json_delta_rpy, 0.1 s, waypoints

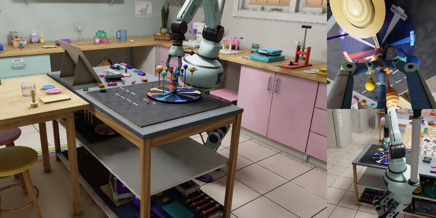R -92 -490 918, -1 -9 -100, -13 -99 9, 19, tips 0 -16 140, 15 9 143, -15 10 143. Base. Camera 638 -2156 1331, -41 85 -34, 90 44 2

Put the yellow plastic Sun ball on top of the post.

{"arm": {"position": {"x": -0.9, "y": 1.8, "z": 2.8}, "rotation": {"roll": -0.3, "pitch": 0.5, "yaw": 0.6}, "grip": 0.11, "thumb": {"thumb_x": 0.0, "thumb_y": 22.6, "thumb_z": -14.5}, "index": {"index_x": -33.2, "index_y": -19.5, "index_z": -31.0}, "middle": {"middle_x": 33.8, "middle_y": -21.3, "middle_z": -32.0}}, "base": {"forward": 0.2, "left": 0.0, "turn_left": 0.0}}
